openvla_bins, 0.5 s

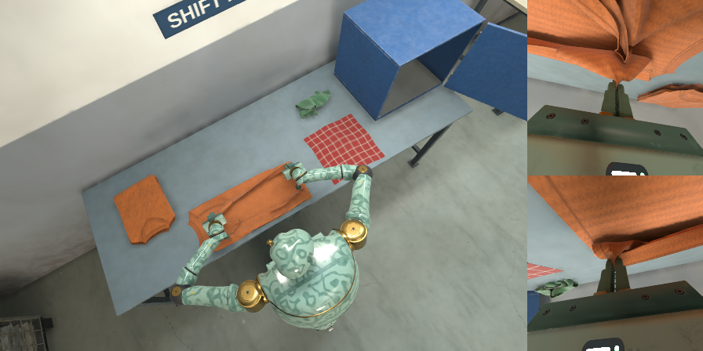R 133 -51 1629, -27 -28 92, -87 49 -11, 4. L -273 208 1523, -28 -31 91, -86 49 -9, 3. Base. Camera 1547, -11 -38 -92

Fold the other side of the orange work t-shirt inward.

135 143 136 142 119 130 3 146 167 147 135 123 129 2 128 128 128
